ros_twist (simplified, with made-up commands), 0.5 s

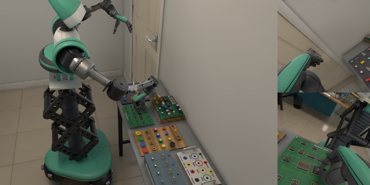R 405 -228 22, 0 -16 -99, -99 15 -3, 0, tips 16 40 122, 18 52 123, 7 45 63, -10 42 56, -22 41 51. L 397 202 391, 0 0 -100, -100 0 0, 96, tips 15 12 123, 21 -106 124, 4 -106 125, -13 -107 122, -28 -104 102. Base. Camera 30 -1479 1119, 23 77 -59, 96 -27 2

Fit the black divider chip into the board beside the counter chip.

right_twist: {linear: {x: 0.000, y: 0.002, z: 0.025}, angular: {x: 0.00, y: 0.00, z: 0.00}}
right_gripper: {position: 0.000}
right_thumb: {thumb_x: -0.002, thumb_y: -0.022, thumb_z: 0.008}
right_index: {index_x: -0.004, index_y: 0.021, index_z: 0.008}
right_middle: {middle_x: 0.000, middle_y: -0.002, middle_z: 0.010}
right_ring: {ring_x: 0.001, ring_y: -0.001, ring_z: 0.007}
right_little: {little_x: -0.001, little_y: -0.001, little_z: 0.005}
left_twist: {linear: {x: 0.000, y: 0.000, z: 0.000}, angular: {x: 0.00, y: 0.00, z: 0.00}}
left_gripper: {position: 0.096}
left_thumb: {thumb_x: 0.000, thumb_y: 0.000, thumb_z: 0.000}
left_index: {index_x: 0.000, index_y: 0.000, index_z: 0.000}
left_middle: {middle_x: 0.000, middle_y: 0.000, middle_z: 0.000}
left_ring: {ring_x: 0.000, ring_y: 0.000, ring_z: 0.000}
left_little: {little_x: 0.000, little_y: 0.000, little_z: 0.000}
cmd_vel: {linear: {x: 0.000, y: 0.000}, angular: {z: 0.000}}
